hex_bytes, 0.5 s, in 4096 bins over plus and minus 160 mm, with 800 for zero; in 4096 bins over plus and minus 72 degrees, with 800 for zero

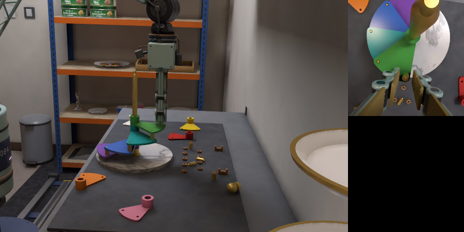R -32 352 1207, 0 100 0, 5 0 100, 29. Base. Camera 1293, 1 28 96, 100 -3 0

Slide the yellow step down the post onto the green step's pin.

7CD8E166F7FF80281CD63800800800
